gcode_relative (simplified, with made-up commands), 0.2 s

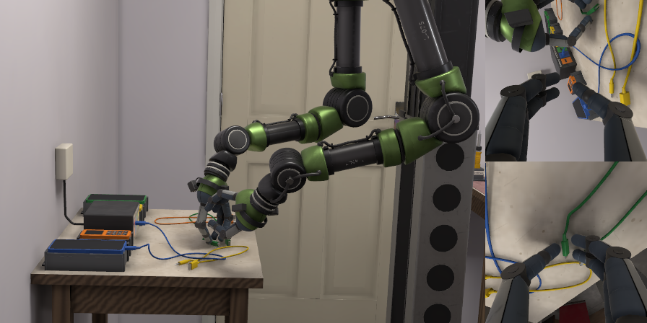R 394 -52 846, -3 -4 -100, -66 -75 5, 15, tips 0 -16 146, 12 16 147, -12 16 146. L 394 87 932, 67 -68 -30, -1 40 -92, 17, tips 0 17 145, 12 -17 147, -12 -16 147. Base. Camera 393 1727 1347, -4 -98 -17, -100 3 3

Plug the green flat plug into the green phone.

T1 G91 G1 X0.1 Y-0.2 Z-6.1 A0.0 B0.0 C0.0 S14.7
T2 G91 G1 X0.4 Y0.2 Z-0.2 A0.0 B0.0 C0.0 S17.0
